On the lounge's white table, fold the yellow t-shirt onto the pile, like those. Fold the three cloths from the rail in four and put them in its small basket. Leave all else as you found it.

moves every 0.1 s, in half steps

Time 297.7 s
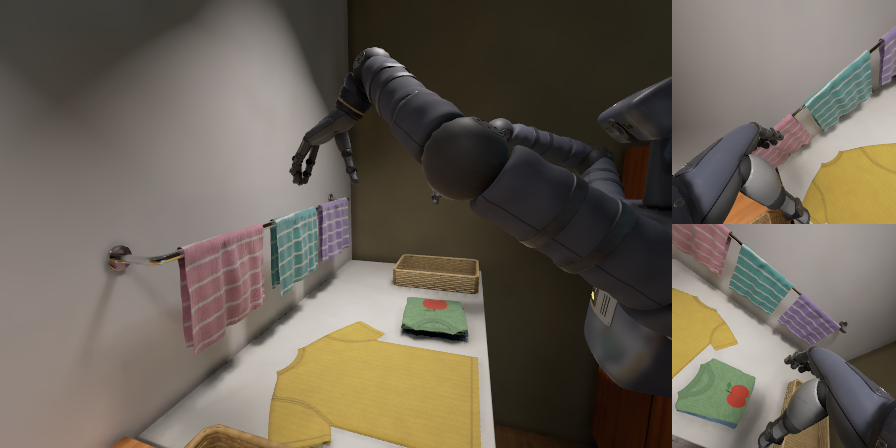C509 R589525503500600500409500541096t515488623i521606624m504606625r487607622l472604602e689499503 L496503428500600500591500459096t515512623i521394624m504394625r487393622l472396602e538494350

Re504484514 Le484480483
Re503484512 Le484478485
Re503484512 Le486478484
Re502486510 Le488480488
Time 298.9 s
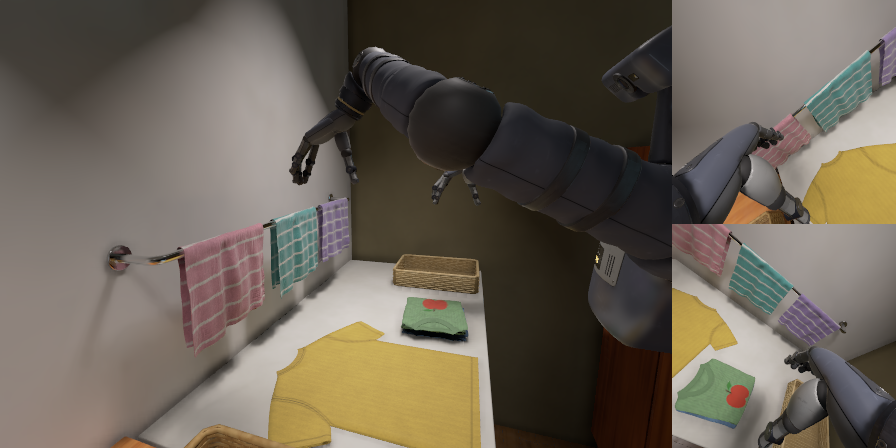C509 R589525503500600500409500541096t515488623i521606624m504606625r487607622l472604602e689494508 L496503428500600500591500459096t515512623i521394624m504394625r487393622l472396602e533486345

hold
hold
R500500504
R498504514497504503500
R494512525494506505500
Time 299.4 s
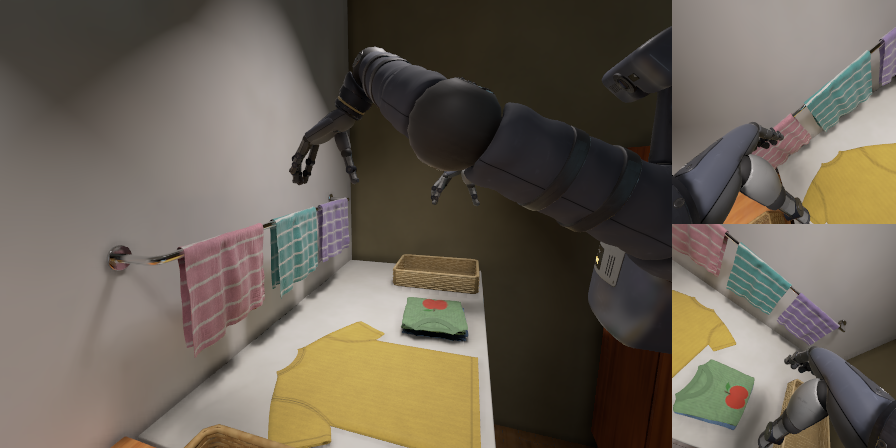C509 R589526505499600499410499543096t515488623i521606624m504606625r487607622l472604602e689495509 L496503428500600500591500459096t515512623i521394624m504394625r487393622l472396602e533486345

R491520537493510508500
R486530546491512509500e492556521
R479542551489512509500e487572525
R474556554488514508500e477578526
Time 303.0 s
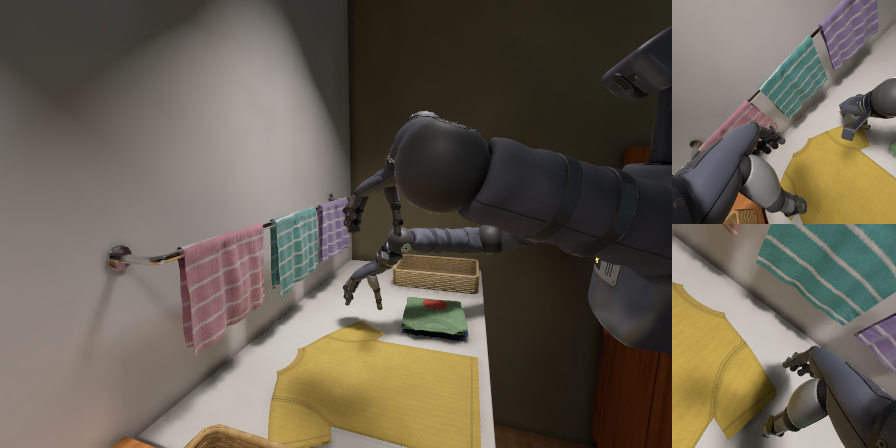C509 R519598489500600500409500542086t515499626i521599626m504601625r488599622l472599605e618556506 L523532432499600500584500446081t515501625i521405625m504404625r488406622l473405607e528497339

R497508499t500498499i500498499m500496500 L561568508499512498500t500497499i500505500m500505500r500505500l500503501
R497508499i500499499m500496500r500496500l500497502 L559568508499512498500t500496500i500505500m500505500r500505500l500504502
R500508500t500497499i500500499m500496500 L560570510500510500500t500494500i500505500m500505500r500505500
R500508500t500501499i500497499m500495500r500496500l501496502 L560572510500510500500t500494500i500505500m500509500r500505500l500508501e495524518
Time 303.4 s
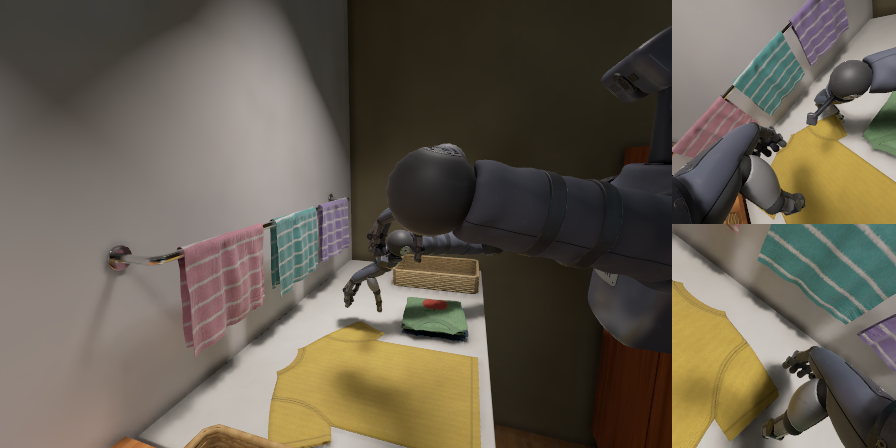C509 R518600489500600500409500541082t515498625i521596626m504596626r488595622l472595607e617556505 L536547434500600500580500440070t515495624i521411625m504410625r488412621l473410609e526503342

R498508501r500497500 L560572510500512500500t500495500i500505500m500505500r500505500l500505501
R498508501t500502500i500496500m500495500r500495500l500497501 L557572509500512500500t500495500i500505500m500505500r500505500l500502500
R497510499t500504500i500497500l500498501 L555572510499512498500t500495500i500505500m500505500r500505500l499498498
R497510499t500506501i500495501m500499500r500495500l500497501 L553572511501510497500t500495500i500505500r500505500
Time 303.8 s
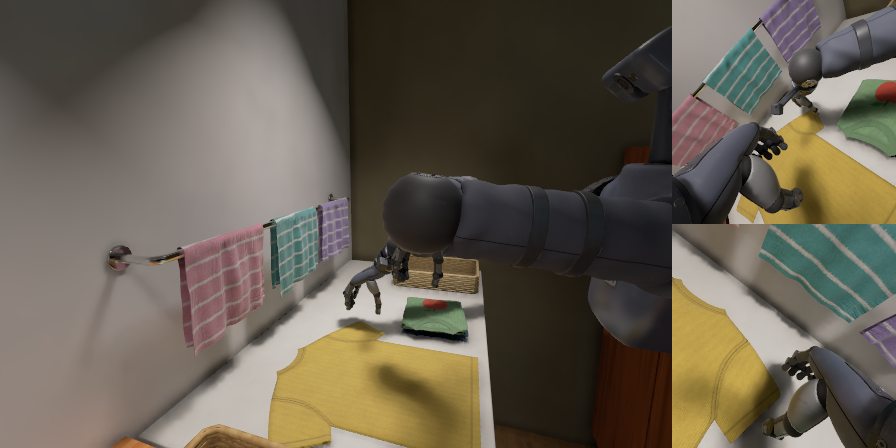C509 R518602489500600500409500542073t515502625i521591625m504590626r488590622l472592608e617557505 L548563436500600499574499433057t515489624i521417625m504417625r488418622l473416610e526510348

R497510499t500516500i500491500m500497499 L556572512502510499500t500496500i500505500m500505500r500503500
R499508498t500503500i500495500m500495500r500496500l500496501 L556574512500510500500t500494500m500501500r500502500l500503499e504536538
R499510498t500500499r500497500 L554574513500510500500t500498500i500503500m500502500
R498510501t500499499i500498500m500498500r500495500l500495500 L554574513500508500500t500494500i500503500m500502500r500502500l500504500
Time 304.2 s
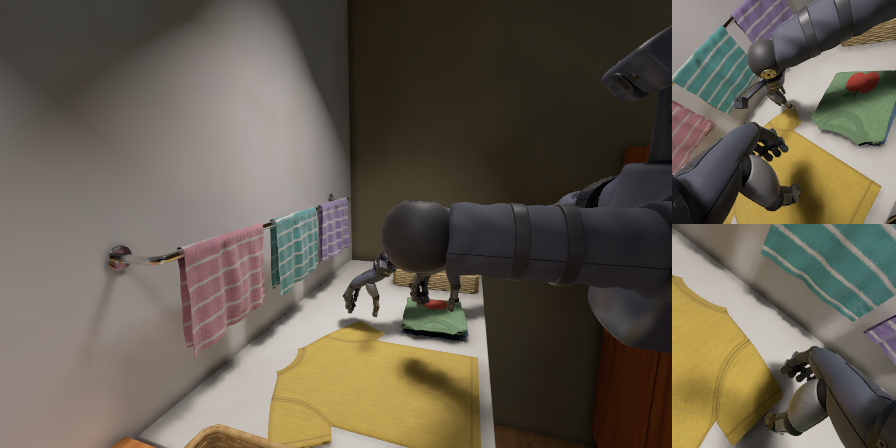C509 R517604489500600500409500541062t515508625i521584625m504586625r488586622l472587609e617558504 L560578439500600500569500428049t515484624i521421625m504420625r488421622l473419609e527518356

R498512501t500512499i500493500m500497500 L551574512500508500500t500488498i500507499m500505499
R498510501t500504500i500495500m500495500r500495500l500496500 L550574513500510500500t500498500i500501500m500501500r500502500l500502500
R497512499t500504500i500497500r500496500l500497500 L550576514500510500500t500494500i500504500m500503500e519546542
R497512499t500502500i500497500m500495500r500495500l500495500 L549576515500510500500t500505501i500499501m500501501r500502500l500502500e520544539
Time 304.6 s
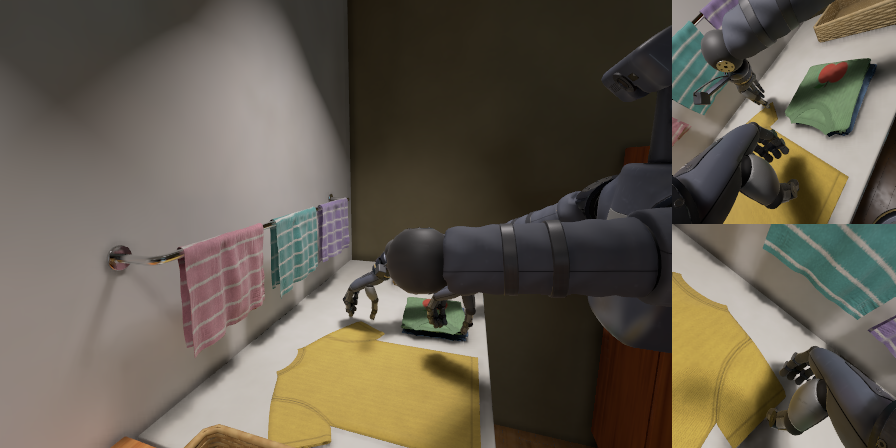C509 R517606489500600500409500541050t515515624i521579626m504581625r488580622l473582609e617559503 L570595442500600499564499423038t515478624i521426625m504424625r488423622l473421609e530529365

R498510501m500495500 L543570513500510500500e519544531
R498510501t500506499i500496499m500498499r500496500l500496500 L538562511500510500500i500499500e519540527
R499508498t501516498i500491499m500496499l500498500 L528546509502508499500l500501500
R499504498t500502500i500498500m500499500 L519532507
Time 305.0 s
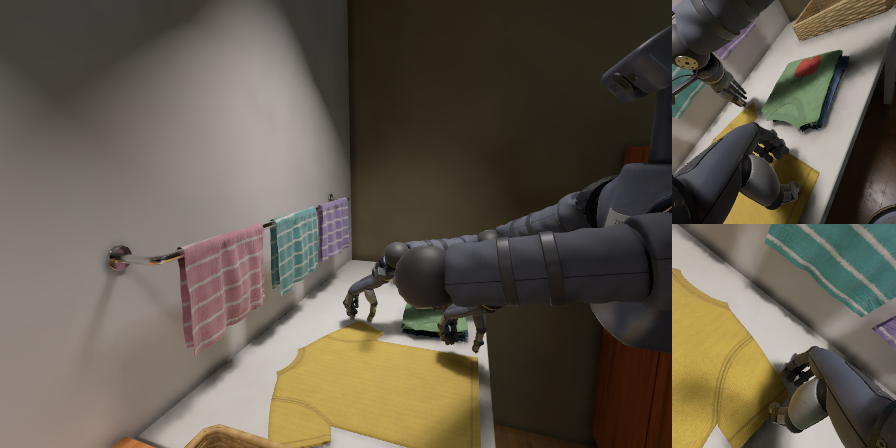C509 R517608489500600500409500542034t516525623i521572625m504577625r488576622l473578609e617560503 L578607445500600500559500419042t515482624i521425625m504425626r488424622l472422609e534537371

Rt500508499i500495500m500496500 L508516503500502500500
R500500500t499492501i500504500m500499500 L503506501
Ri500503500m500499500
hold
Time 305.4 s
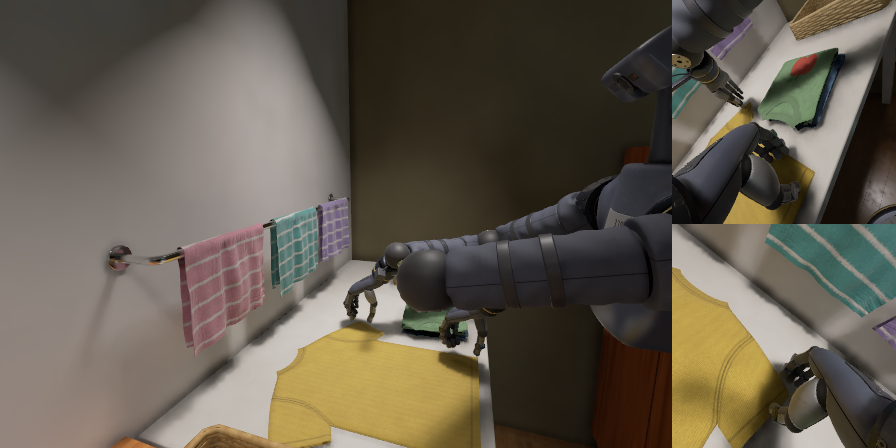C509 R517609489500600500409500542039t515520624i521574625m504575625r488576622l473578609e617560503 L578608445500600500558499419042t515482624i521425625m504425626r488424622l472422609e534539372

hold
R500504500 L500502500
R500508500 L500508500
R501514497 L497514499
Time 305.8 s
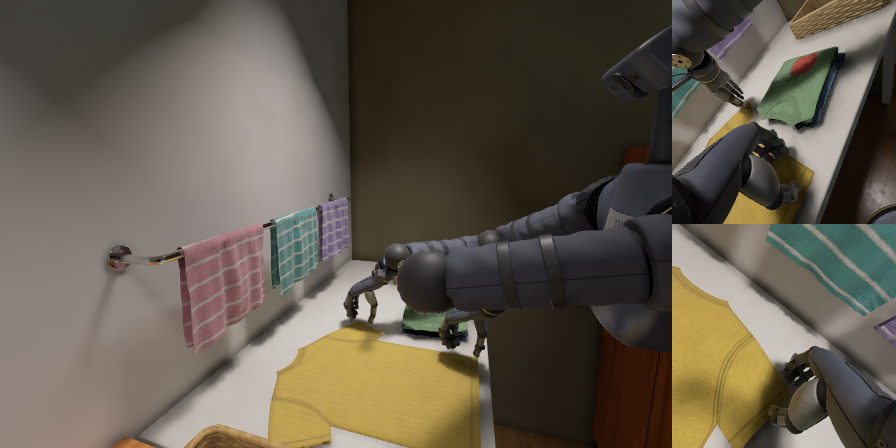C509 R517610489500600500409500542041t515519624i521575625m504575625r488575622l473578609e617560503 L578609445500600500558499419042t515482624i521425625m504425626r488424622l472422609e534540372

R501518497 L497518497
R502518499 L498518496
R502516499 L499516498
R502512499 L499512498
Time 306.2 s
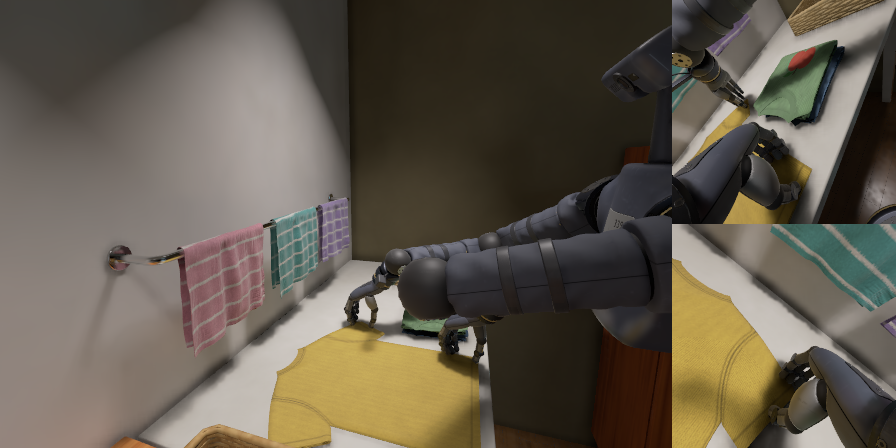C509 R517613488500600500409500541041t515519624i521575625m504575625r488575622l473578609e617562502 L578613445500600499558499419042t515482624i521425625m504425626r488424622l472422609e535542371

R502508499 L497508499
R500504500
L500502500
hold
Lt499500500
hold
R500506500t501499500 L500504500m499500499
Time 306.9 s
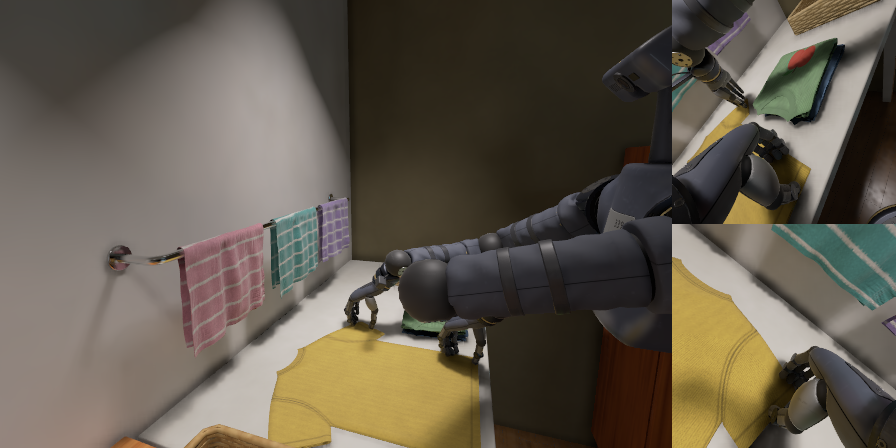C509 R517614489500600500409500542041t515519624i521575625m504575625r488575622l473578609e617562502 L578614444500600500558500419042t515482624i521425625m504425626r488424622l472422609e535543371

R500508500i500500501 L500506500
hold
Rt501500501
Ri501501500
Lm501500501
Rt501502500i500499500m500498500r500498500l500498500 Lt500498500i500502500m501503501r500503500l500502500
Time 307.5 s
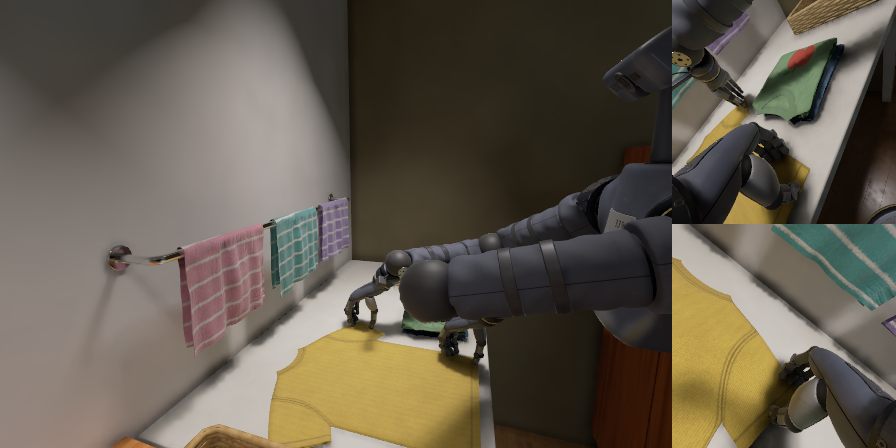C509 R517614489500600500409500542041t515519625i521575626m504575625r488575622l472577609e617562501 L578614445500600500558499419041t515481624i521425625m504425625r488424622l472423609e535543371

Rt501506499i500495499m500499500r500493500l500493500 Lt501492499i500504499m501501500r500506500l500506500
R500506500t501513498i499492499m500498500 L498502501t502482497i500509498m500504499
Rt502522495i500487497m500495499l500495500 Lt503472492i500514497m500506498r500504500l500505500
R500504500t503528491i499485496m500492498r500497500l500497500 Lt503473491i500515497m500508498r500503500l500503500
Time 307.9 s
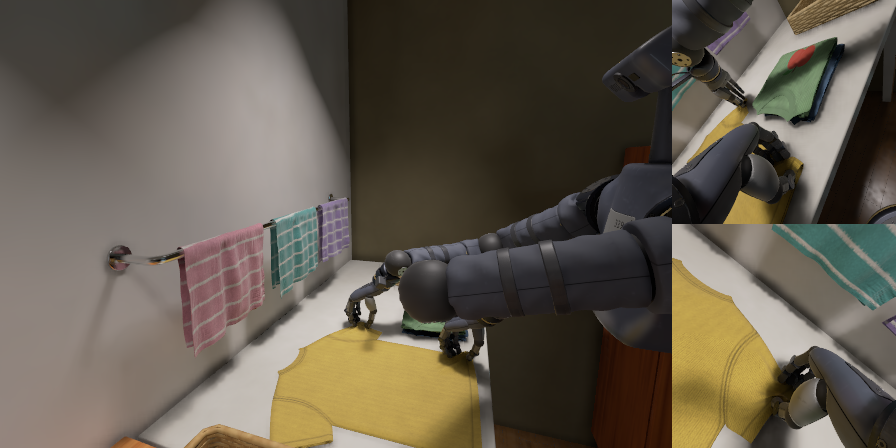C509 R517614488500600500409500542019t516534622i521564624m504571624r488569622l472571609e617562501 L577614445500600499558499419012t517460620i521437623m504430624r488430622l472429609e535543371

Rt502523492i500487496m500492498r500497500l500496500 L500500500i500512497m500508498r500504500l500504500
Rt501511496i500492498m500494499r500495500l500495500 Lt500494499i500506499m500506500r500506500l500505500
Rt500502500i500495500m500497500r500495500l500495500 Lt500499501i499505499r500506500l500505500
Rt499501501i500495500m500498501r500495500l500496500 Lt499500502i499505500m500503501r500505500l500505500
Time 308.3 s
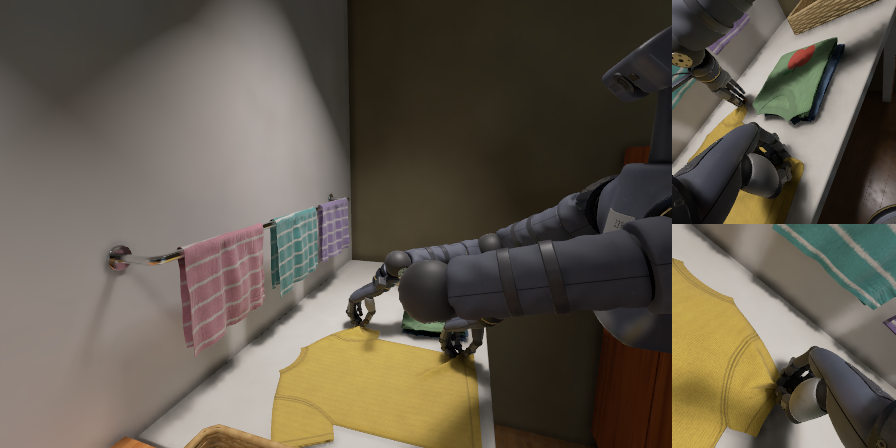C509 R517614488500600500409500541002t517544619i521559623m504564623r488563622l472565609e617562501 L577614445500600500558499419001t517454619i521440623m504436624r488436622l472434609e535543371

Ri500495499m500498500r500496500l500496500 Lm500503500r500504500l500504500
Rt500503500i500495499m500497501r500496500l500497500 Lt500500501m500503500r500504500l500504500
Rt500506498i500493498m500497500l500497500 Lt500497500i500506499m500503500r500504500l500504500
Rt500507498m500497500r500498500 Lt500496499m500503500
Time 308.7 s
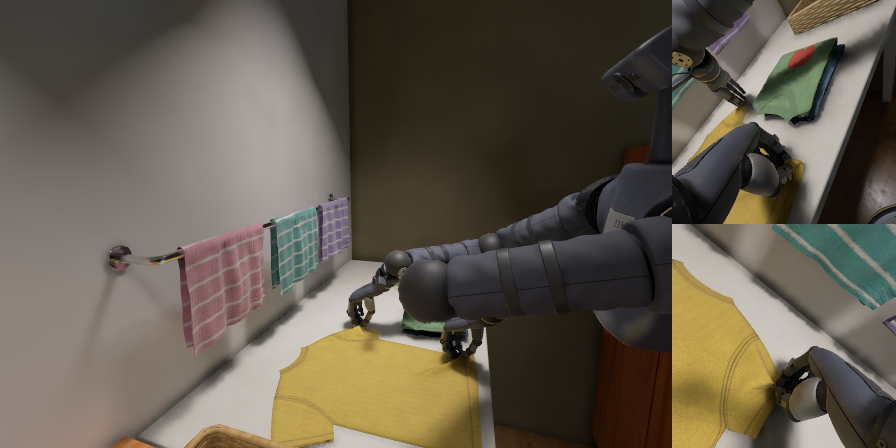C509 R517614488500600500409500542001t517544620i521558624m504561624r488559622l472561609e617562501 L577614445500600500558499419001t516456621i520441624m504438624r488441622l472439609e535543371

Rt501511496i499490497m500496499r500498500l500498500 Lt501493497i500508497m500504499r500503500l501502500
Rt501515493i499488496m500495499r500498500l500498500 Lt501488495i500511496m500506498r500503500l501502500
Rt501516492i499486495m500495498r500497500l500497500 Lt501486493i500512495m500506498
Rt502517492i499485495m500495499 Lt502483492i499514495m500506498
Rt502518492 Lt502483491l500501500
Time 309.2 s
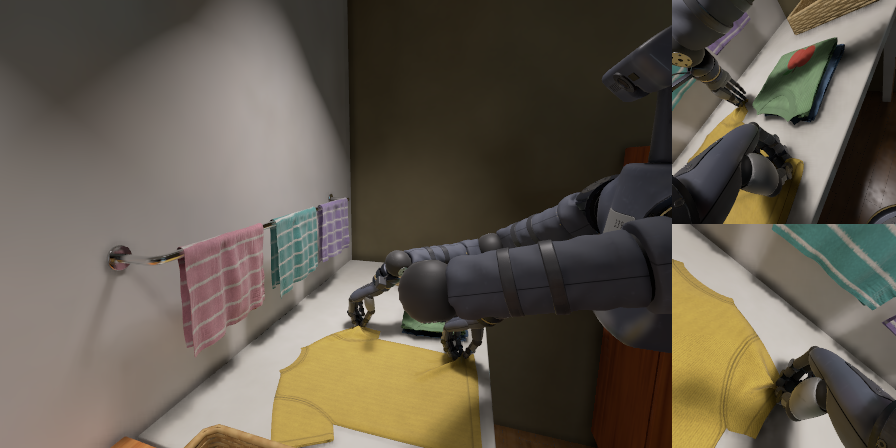C509 R517614488500600500409500541000t517544621i520558625m504557624r488555622l472557609e617562501 L577614445500600500558499419000t516455620i520441625m504442624r488444622l473442609e535543371

Rt502519491i499484494m500496499r500498500l501498500 Lt502482491i499515494l500501500
Rt502520490i499484494m500495498r500498500 Li500516494m501506498r500501500l500502500
Ri499483494r500498500l500498500
Lt502481491
Rt503521490i500483493r500499500l500498500 Lr500501500
Ri501482493m500496499r500499500 Li499517494l500501500
Rm500495499r500499500 Lm500506498r500502500
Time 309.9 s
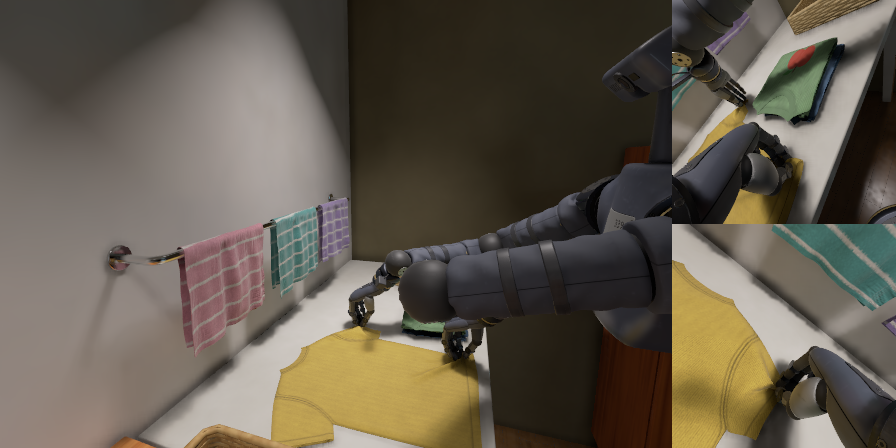C509 R517614488499600500409500542000t516545621i521557626m504555623r488553622l472554609e617562501 L578614445500600500558499419000t517455621i521441625m505442624r488446622l473444609e535543371

Rr500499500l500499500 Lt502480490
Rt502520490i498481492m501495498r500498500l500499500 Li499518493m500507497l500501500
R500504500m501494498
Rl500499500 Lm500507497r500501500
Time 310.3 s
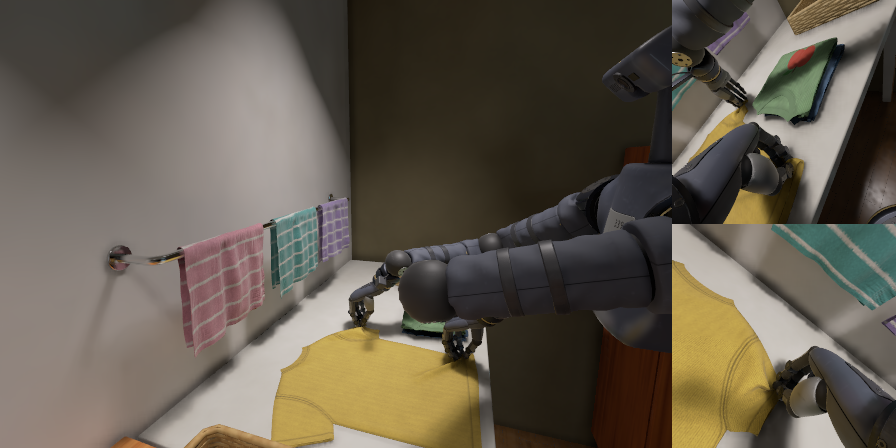C509 R517614489500600500409500542000t516548620i525552624m504555624r488551622l472553609e617562502 L578614445500600500558499419000t518455621i522442626m504443624r488447622l473445609e535543371

Rt502518491i495486494 Lt501479490l500501500
Rr500499500l500499500
hold
Rt503519490i498484493l500499500 Lt501479489
Lm500508497
hold
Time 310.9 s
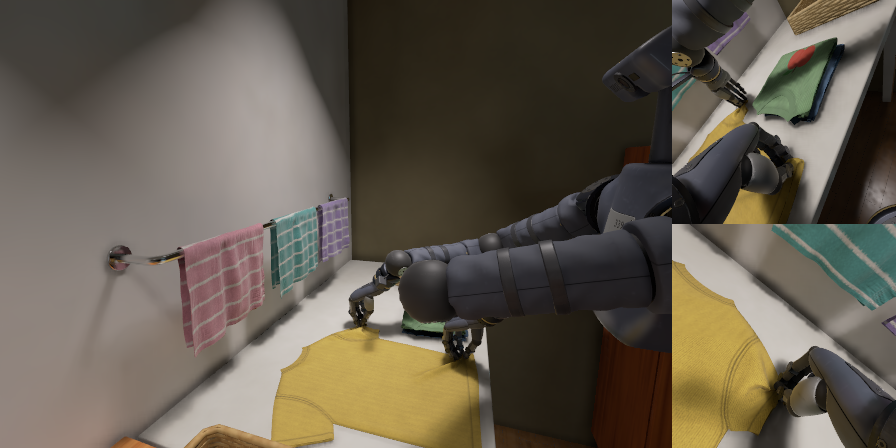C509 R517614488499600500409500541000t515549621i523553625m504554624r488550622l472552609e617562502 L578614445500600500558500419000t518455622i522441626m504443625r488447622l472446609e535543371

Rm500494497
Rr500499500 Lt501478489r500501500
Li497519493
hold
R501502497 L499500498i498519492l500501500
R499494492502498499500 L498496496502500499500i500520492r500501499
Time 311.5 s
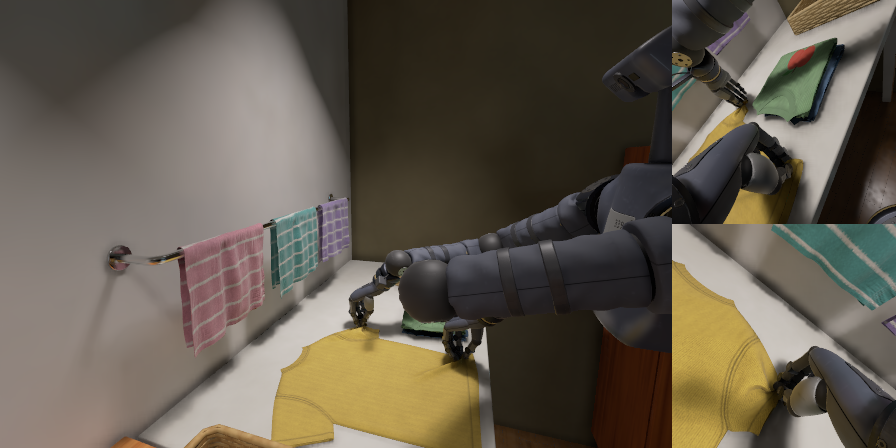C509 R517614488500600500409500541000t515549621i523552625m503554624r488549622l472552609e617562501 L577614444500600500558500419000t516455622i519442626m503443625r488448622l472446609e535543370

R493484484 L499492492505500498500m501508497
R489472476502500499500 L498488490507500497500e491492484
R489464470504502498500t504519490 L498486486507500497500r500501500
R487462466504500498500e473484495 L496484486508500499500t503477488m501508496
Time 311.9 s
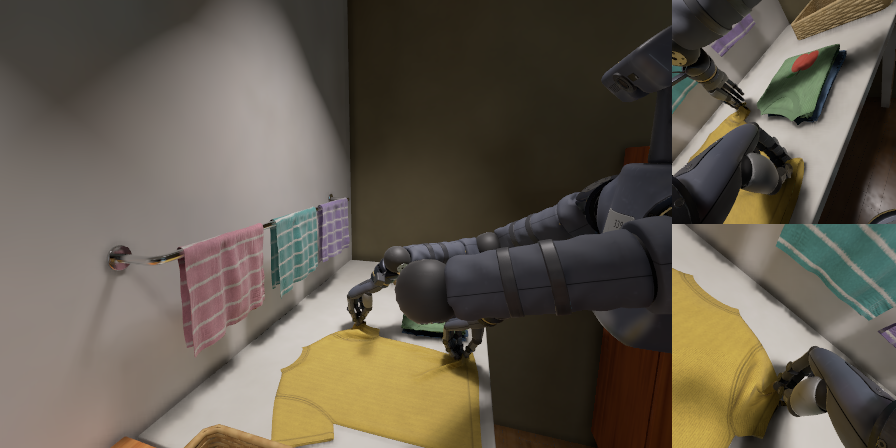C509 R515609484500600502409500541000t515549620i523552625m503554624r488549622l472552609e614561500 L577612443502600504558502419000t516456622i518442626m504444625r488449621l472447609e533542368

R487464466504500498500l500499500 L496484486508500499500
R487464466504500498500 L496486486509500496500
R486466465 L495486485509500496500
R486466465504500498500 L495488485509500496500
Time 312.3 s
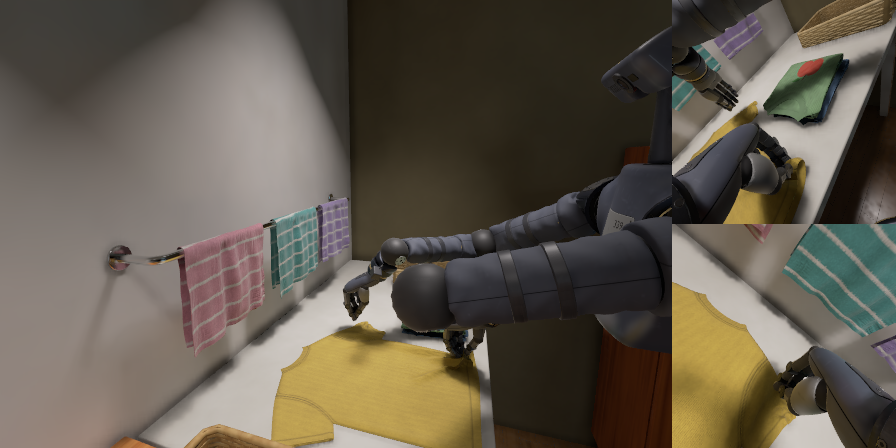C509 R513601477501600504409500541000t514552620i523552625m504552623r488549622l472551609e608558498 L576608440504599511558506419000t516456622i518442626m504444625r488449621l472447609e531542362

R486466465504500498500r500502500l500502500 L495488485511500495500
R486468465504500498500 L495488485513500494500
R486468465504500498500t504515492 L495488485515500493500
R486468465505500498500t502507496i497490496m501498500 L495488485516500493500e491502456
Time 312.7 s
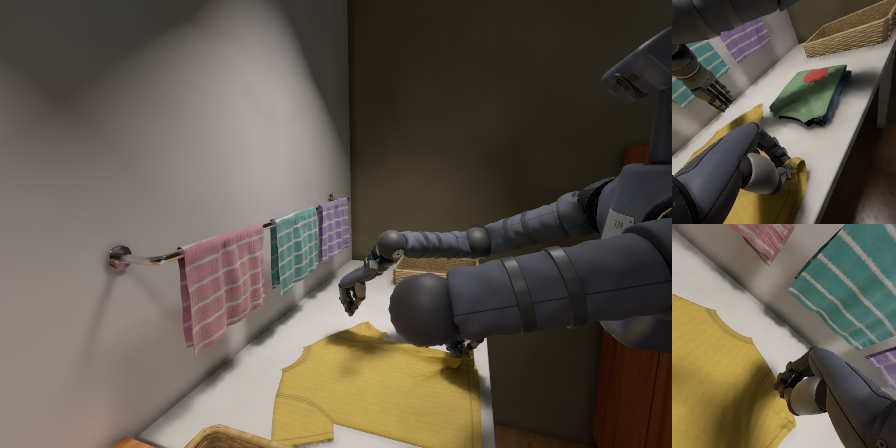C509 R510594469502600507409499541000t514552620i523552625m504552623r488551622l472553609e602556494 L575606437508598520559511420000t516456622i518442626m504444625r488449621l472447609e529543353

R486470465505500498500t501499500i498495499m500501501 L494490483517500494500
R485472463505500498500t500491503i499499501m500503502 L494490483515500495500
R484480461t500492502i500498500 L494494483516500493500
R484488461504500498500 L494496483516500493500
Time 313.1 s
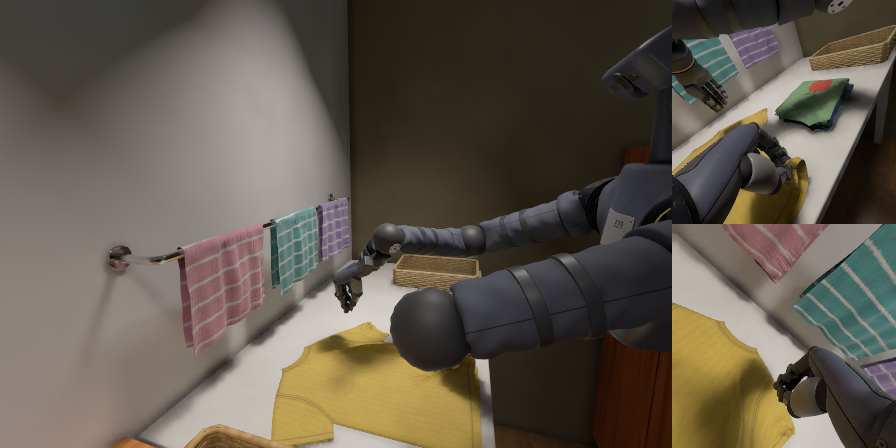C509 R507589461504599510409499541000t514545622i522553626m504554625r488551622l472553609e595553489 L575603434512594532559519422000t516455622i518442626m504444625r488449621l472447609e528545343

R484500461505500498500 L494500481516498493500
R484512461t502507498i499495498m500498499 L494502483517498494500
R484520461504500498500t503518492i499489495m500494497e478500471 L493504484517500494500
R487526462t500493502i500500501m500499500e480502470 L493506484516500493500
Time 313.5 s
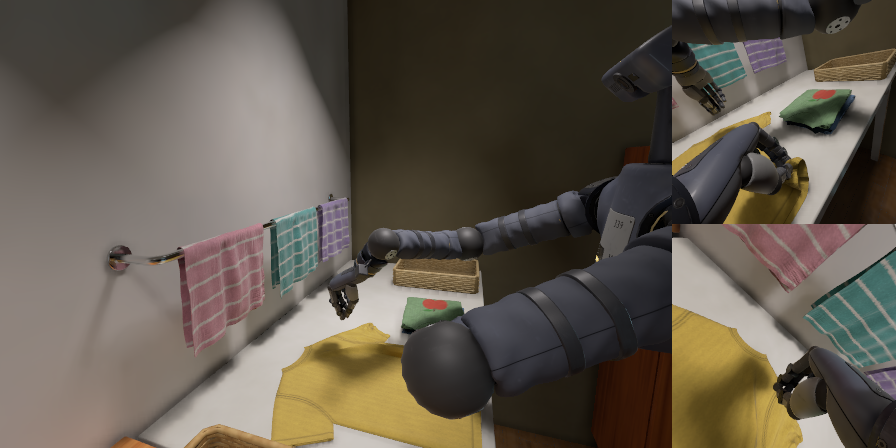C509 R504591453505599513409500541000t514546621i523551625m504554624r488551622l472553609e590553482 L573604431516589543561525425000t516455622i518442626m504444625r488449621l472447609e529549331

R485528463504500500500t500494503m500497501 L493506484516500493500
R485530463 L494506483517500494500e513516450
R485530463502500499500t501499501 L494506483515500495500e514516454
R485530463502500499500t501502500i499500500 L493508485513500494500
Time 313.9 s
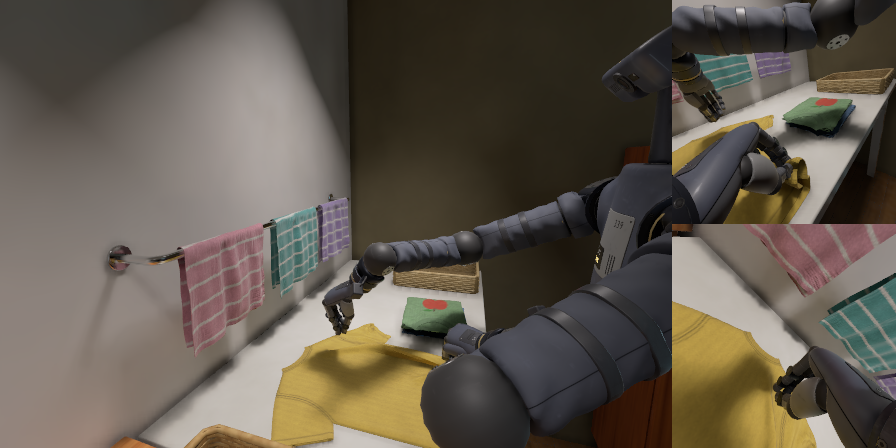C509 R501597445506599515409499541000t513540624i522551626m504551626r488551622l472553609e586555475 L572605427520582553562532428000t516455622i518442626m504444625r488449621l472447609e532553320

R489528466t501503498i499498499m501498499 L494508487511500495500
R494516481t503514494i499492496m501495497 L499504492507500497500
Rt504524489i498485493m501493496
R501498502t503519492i499489495m500494497 L501500502
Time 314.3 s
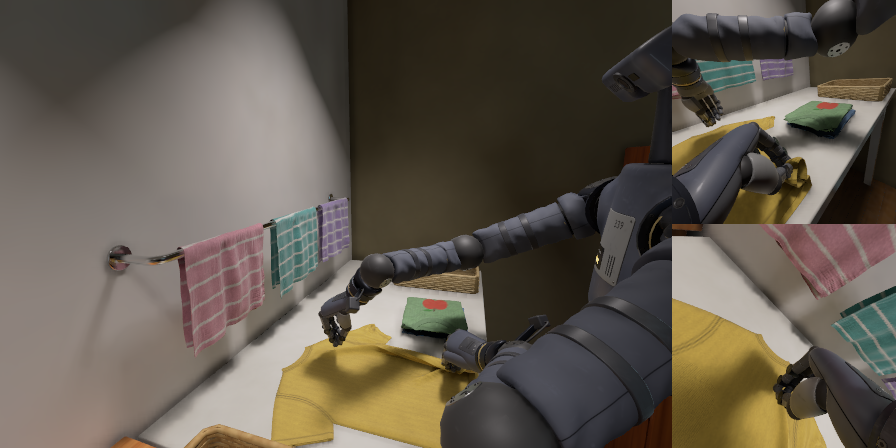C509 R499600441506598516409499541000t514544622i522549625m504550625r488551622l472553609e585556470 L572605426522579558563534430000t516455622i518442626m504444625r488449621l472447609e535555315

Rt502508497i499494498m500497499
Rt501498500i499499500m500499500
Rt500497500i498500500m500499500
Ri499499500
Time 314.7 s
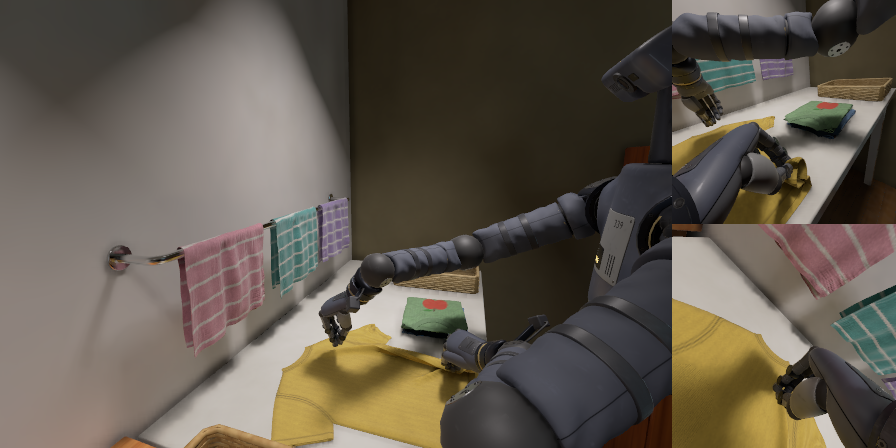C509 R499600441506599516409499541000t514542622i522550626m504550625r488551622l472553609e585556470 L571606426522579558563534430000t516455622i518442626m504444625r488449621l472447609e535555315

hold
R503498507498496501500 L502500504498500501500
R507496515497490499500t501501500 L502500505495500502500
R509494525496482500500t501500501i500500499m500501500r500501500l500501500 L504498509491500504500
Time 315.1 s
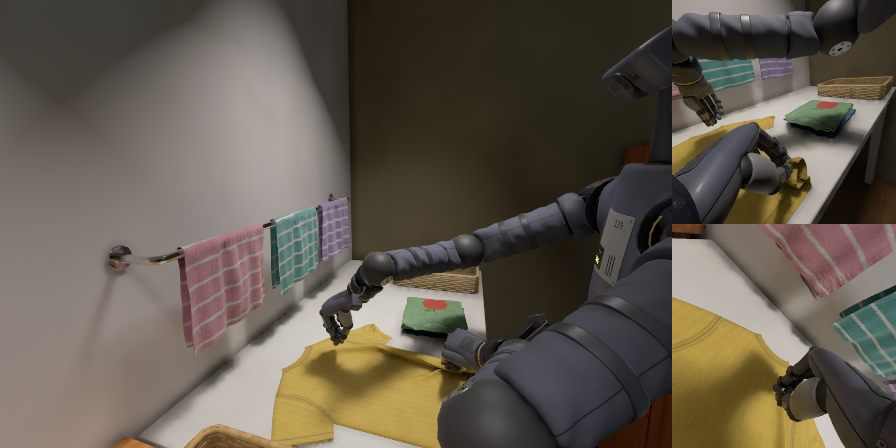C509 R500600442506599515408499538000t514541622i522550626m504549625r488551622l472553609e586556473 L572606426521580556563533429000t516455622i518442626m504444625r488449621l472447609e534555317

R510492533492474501500t501498501i500504501m500504500r500503500l500503500 L504498514487500506500
R515492537492470501500t501495501i501508501m500507500r500507500l500505500 L506500517484500507500
R516492539491472500500t501496501i500506501r500505500l500505500 L506500517483500506500
R515494537491472500500t501495501i499506499m500506500r500506500l500506500 L507500516485500505500
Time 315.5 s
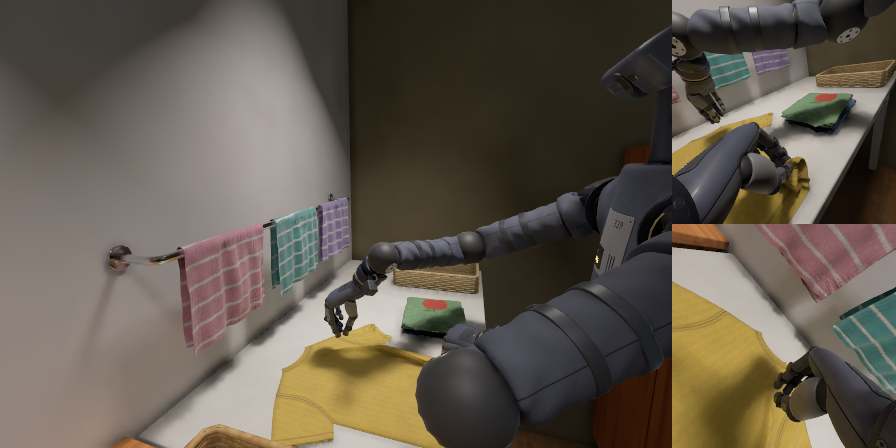C509 R502598450502599510401501517004t515537624i522556626m504556625r488557622l472558609e595556486 L573606430518587546561527426000t516456622i518442626m504444625r488449621l472447609e530551328

R514496535491472500500t500498501i498503499r500503500 L506500517485500507500
R514496535491472500500t500497500i499504499m500504500r500504500l501504500 L506500517484500507500e490480555
R516496535491470500500t500497500l501503500 L506500517484500507500e491478557
R517498536492470501500t500497500i500503500m500503500r500503500l500503500 L507502516485500507500e494480553
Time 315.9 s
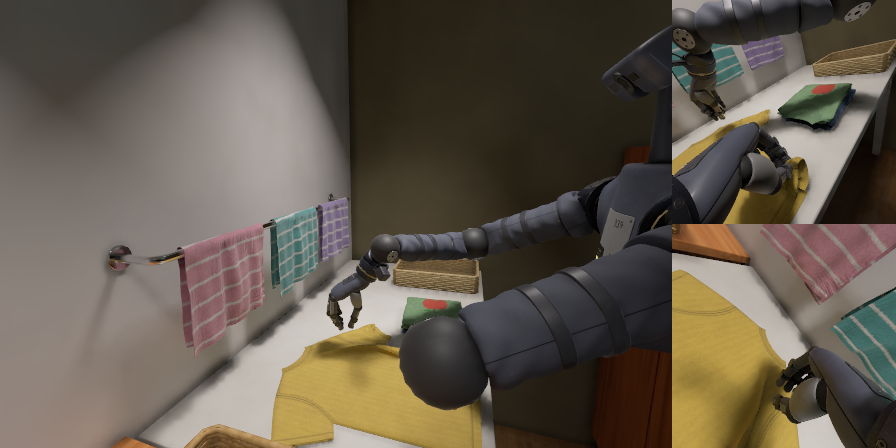C509 R505597457501600505400501497011t515534624i521560625m504560625r488561622l473562609e600556492 L573606432514592537560522423000t516456622i518442626m504444625r488449621l472447609e529548337

R515498537492472501500t500497500i500503500m500503500r500503500l500503500 L506504517485500507500e498482554
R516498539494472501500t500497500i500503500m500503500r500503500l500503500 L506504519484500507500e501484556
R520500544496472500500t500497500m500503500l500503500 L510504522481500506500
R523502547497470499500t500496500i500503500m500503500r500503500l500503500 L510506526479500507500
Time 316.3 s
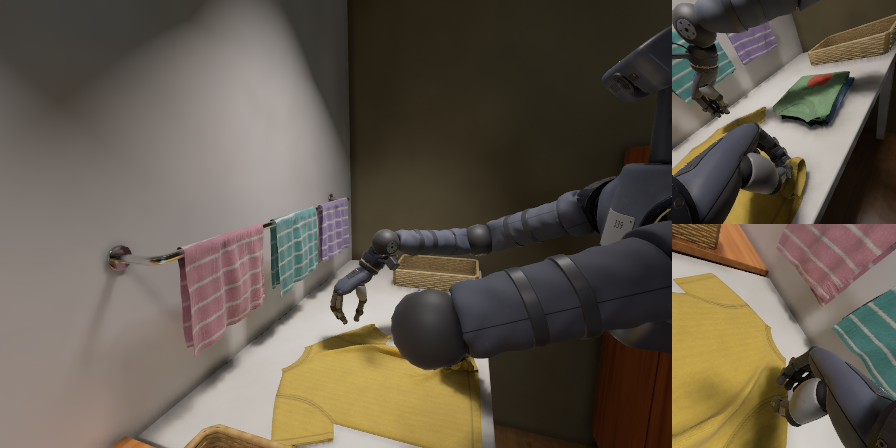C509 R509597466500600500403500474019t515530624i521564625m504564625r488564622l472566609e608554500 L575607437509597524559514421000t516456622i518442626m504444625r488449621l472447609e529544353

R524502548498470501500i500503500m500503500l500503500 L511510528480500509500
R522504549500470500500t500496500i500504500m500503500r500504500l500503500 L511514528480500509500
R521506547500470500500m500503500l500503500 L511516528482500508500
R520508544500472500500t500497500i500503500m500503500r500503500l500503500 L511518528481500506500
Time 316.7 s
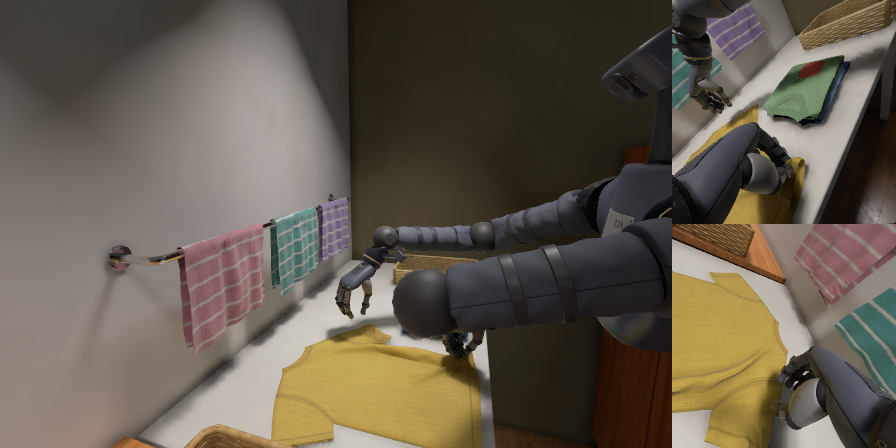C509 R513598475500600500410500456026t515526624i521567625m504567625r488568622l472570609e611553503 L577610442504599511559507419000t516456622i518442626m504444625r488449621l472447609e532543363

R520508539500474500500t500497500i500503500m500503500r500503500l500503500e511492510 L510518526483500506500e520494554
R517506532502480499500i500502500 L507514521487500506500e517494543
R511504524502486499500 L506510513491500504500e513498529
R505502511 L504504505
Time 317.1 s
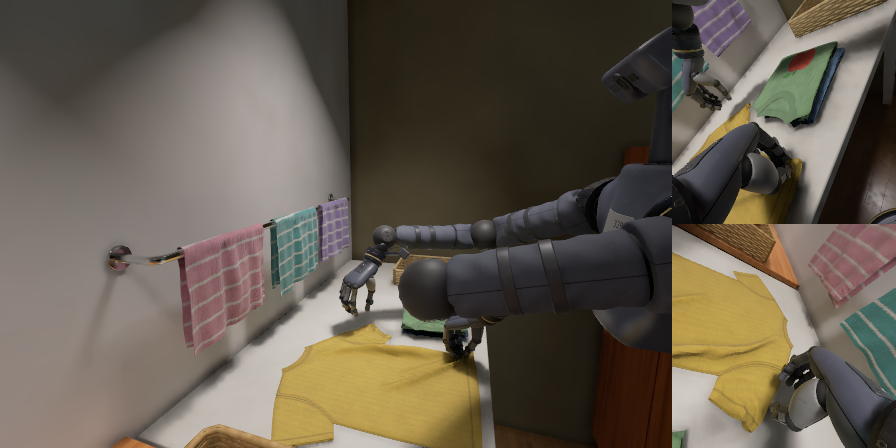C509 R516600482500600500418500442031t514524624i521570625m504570625r488571622l472572609e613552505 L578614446500600500558500419000t516456622i518442626m504444625r488449621l472447609e535543372

R501500502500498500500 L501500502
hold
hold
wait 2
L500502500t502483492i502515494m500505497r500498500l500498501
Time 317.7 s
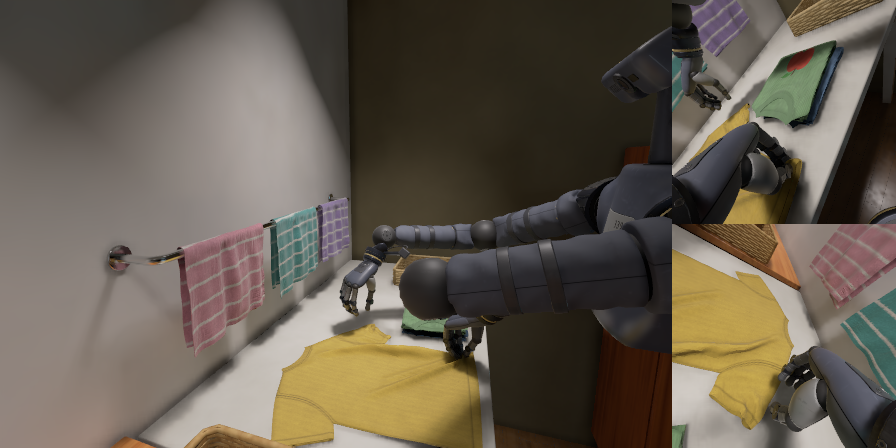C509 R516600483500600500419500442031t514524624i521570625m504570625r488571622l472572609e613553505 L578614446500600500558500419000t516456622i518442626m504444625r488449621l472447609e535543373

Lt500499499i502505497m500499499r500493500l499493501
Lt499510502i502498499m500495500r500490500l501493500
Lt498513503i500497500m500495501l500493500
Lt499514503i500496500m500495501r500494500l500494500
